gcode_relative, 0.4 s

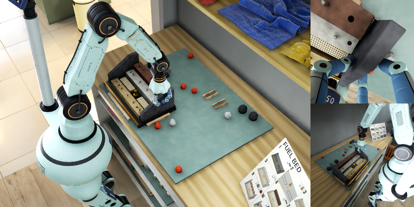R 377 -31 117, 0 4 -100, 0 -100 -4, 18, tips 0 -21 147, 12 8 145, -12 8 145. Base. Camera -273 -1142 1436, 34 61 -72, 85 -53 -5

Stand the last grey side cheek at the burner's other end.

G91 G1 X-0.1 Y-0.5 Z6.4 A0.0 B0.0 C0.0 S44.1
M100 (thumb) 0.0 -20.2 1.1
M100 (index) 17.1 10.9 1.3
M100 (middle) -17.1 10.8 1.3
